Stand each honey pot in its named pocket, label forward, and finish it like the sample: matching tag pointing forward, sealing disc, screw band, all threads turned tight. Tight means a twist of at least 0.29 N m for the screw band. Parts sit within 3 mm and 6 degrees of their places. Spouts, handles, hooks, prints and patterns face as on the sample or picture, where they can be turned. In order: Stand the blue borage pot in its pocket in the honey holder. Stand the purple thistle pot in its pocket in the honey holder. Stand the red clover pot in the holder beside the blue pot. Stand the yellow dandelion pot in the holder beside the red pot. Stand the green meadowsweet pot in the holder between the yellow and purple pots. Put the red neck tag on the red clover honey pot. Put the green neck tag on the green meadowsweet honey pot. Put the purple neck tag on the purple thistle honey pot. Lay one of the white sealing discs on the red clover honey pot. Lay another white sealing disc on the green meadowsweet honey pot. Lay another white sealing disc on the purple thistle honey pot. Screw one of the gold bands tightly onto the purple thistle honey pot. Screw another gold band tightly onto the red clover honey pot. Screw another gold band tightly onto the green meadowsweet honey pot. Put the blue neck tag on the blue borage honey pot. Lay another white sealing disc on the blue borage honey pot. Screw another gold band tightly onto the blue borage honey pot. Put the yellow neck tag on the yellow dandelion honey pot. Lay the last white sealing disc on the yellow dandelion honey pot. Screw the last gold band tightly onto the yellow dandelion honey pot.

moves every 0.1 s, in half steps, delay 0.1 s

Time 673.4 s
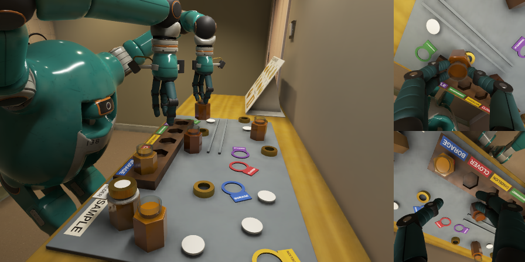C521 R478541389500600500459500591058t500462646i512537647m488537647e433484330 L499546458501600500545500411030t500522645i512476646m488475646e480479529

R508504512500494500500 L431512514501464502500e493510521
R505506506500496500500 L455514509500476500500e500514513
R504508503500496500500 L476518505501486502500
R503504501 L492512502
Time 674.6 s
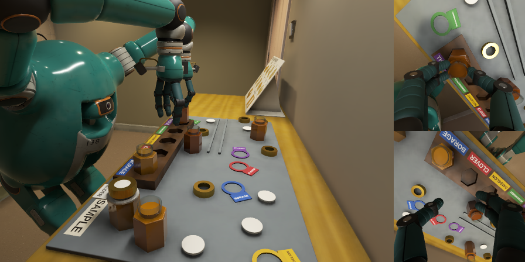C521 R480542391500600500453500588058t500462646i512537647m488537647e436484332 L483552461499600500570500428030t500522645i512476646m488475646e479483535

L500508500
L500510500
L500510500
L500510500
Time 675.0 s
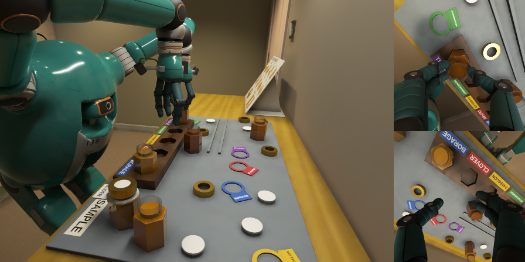C521 R480542391500600500453500588058t500462646i512537647m488537647e436484332 L482554461500600500570500428030t500522645i512476646m488475646e479484535

L500508500
L500510500
L500510500
L500508500
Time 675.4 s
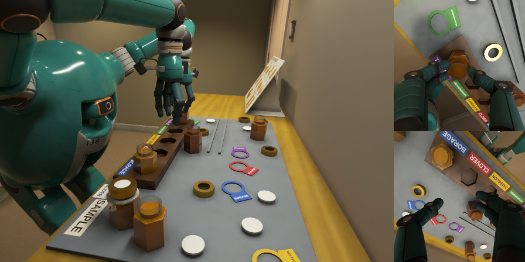C521 R480542391500600500453500588058t500462646i512537647m488537647e436484332 L482557461500600500570500428030t500522645i512476646m488475646e480485535

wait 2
Lt500483494i500514496m500514496
Lt500494498i500505499m500505499
L500498500t500501500i500499500m500499500
Lt500502500i500498500m500498500
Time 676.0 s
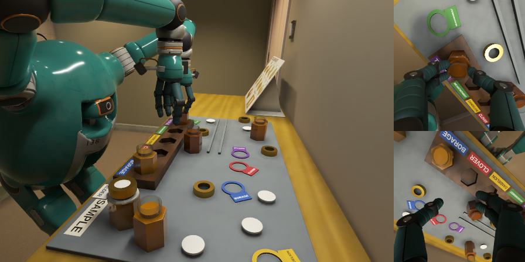C521 R480542391500600500453500588058t500462646i512537647m488537647e436484332 L482557461500600500570500428030t500522645i512476646m488475646e480485535

Lt500503500i500497500m500497500
L500494500t500503500i500496500m500496500
L502478499t500514500i500488500m500488500
L509460496500502500500i500490500m500491500
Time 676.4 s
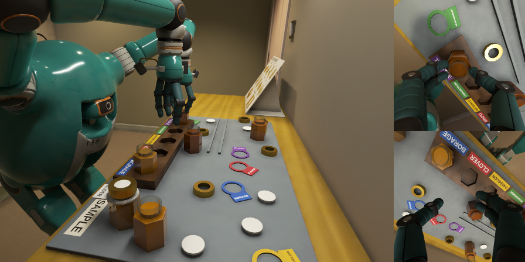C521 R480542391500600500453500588058t500462646i512537647m488537647e436484332 L483556461500600500570500428038t500527645i512472646m488471646e480485535

L539456488500506500500t500510500
R501502502 L572460478501510502500e510488475
R511502513500494500500 L598470472501514502500m500499500
R520504528500488500500 L611480468500516500500
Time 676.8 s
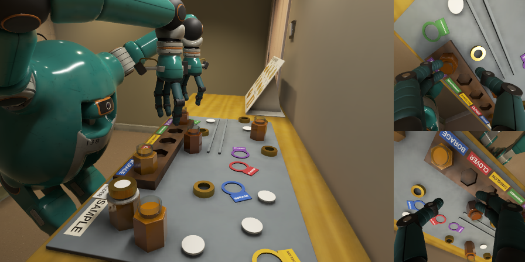C521 R480542392500600500452500588058t500462646i512537647m488537647e436484332 L493547458499600500566500425058t500538645i512463646m488463646e480483532

R529506546500482500500 L619490466500518500500
R537506558502476499500 L619496466500518500500
R542510564502472499500 L619500466499518498500e533514431
R542514564500470500500 L618502464499518498500e531516422
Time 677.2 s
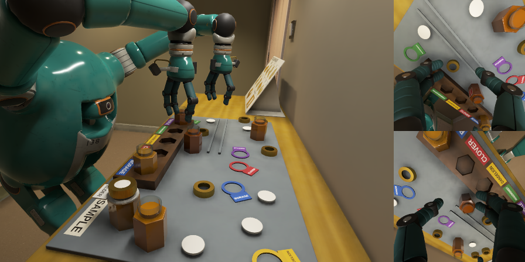C521 R487543402500600500440500580058t500462646i512537647m488537647e444485339 L519545450499600500555501417058t500538645i512463646m488463646e488485520

R536516556500474500500 L613506467499516498500e529522419
R529518541501480497500 L605510469499514498500
R517522525501488497500 L588514475499512498500
R508520512500494500500 L570516479499510498500
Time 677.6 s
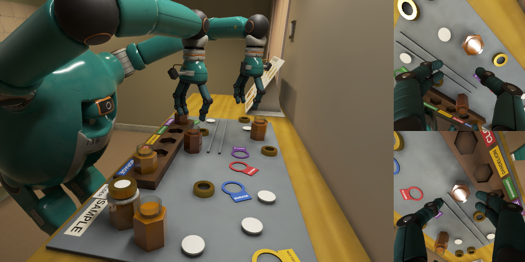C521 R495547413500600500427500568058t500462646i512537647m488537647e452488351 L543546443499600500545501411059t500538645i512463646m488463646e494490502

R502512504500498500500 L547518486501506497500
L527520491501504497500
R500500500 L512514497
hold
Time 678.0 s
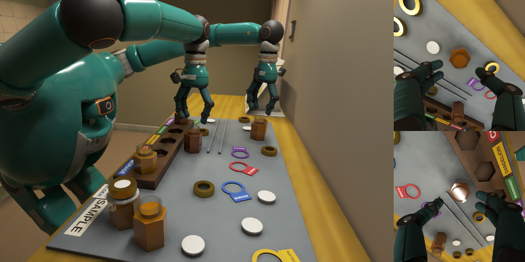C521 R495549413500600500425500567058t500462646i512537647m488537647e454490352 L552550441499600500541501409059t500538645i512463646m488463646e497496491

hold
hold
R499514498t500505500i500495500m500495500
R499528498
R501536497t500505500i500495500m500495500
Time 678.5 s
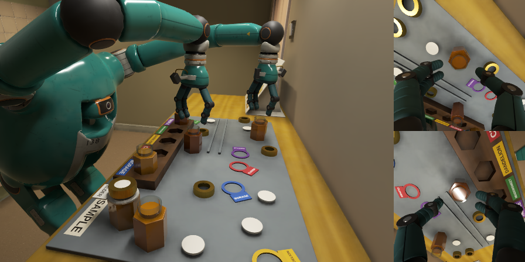C521 R495550413500600500426500567057t500462646i512537647m488537647e454490352 L552550441500600500541500409059t500538645i512463646m488463646e497496491

R500534500t500505500i500495500m500495500
R500526500t500505500i500495500m500495500
R500516500t500505500i500494500m500495500
Rt500506500i500494500m500495500
